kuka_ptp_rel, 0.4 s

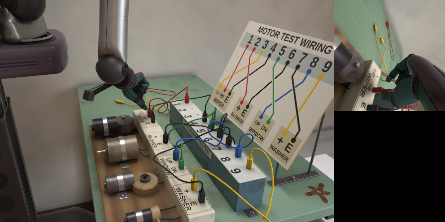R joints 34 56 -14 125 -95 -66 -42, 363 -88 103, 54 7 -84, 7 99 13, 9, tips 15 30 125, 15 63 125, 7 44 75, -10 40 66, -22 39 60. Torso joints 800. Base. Camera 148 -930 489, 30 85 -43, 94 -33 0

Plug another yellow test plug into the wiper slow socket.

PTP_REL {A1 -9.38, A2 -7.92, A3 0.43, A4 6.84, A5 4.58, A6 9.13, A7 17.21}
GRIP(8.4)
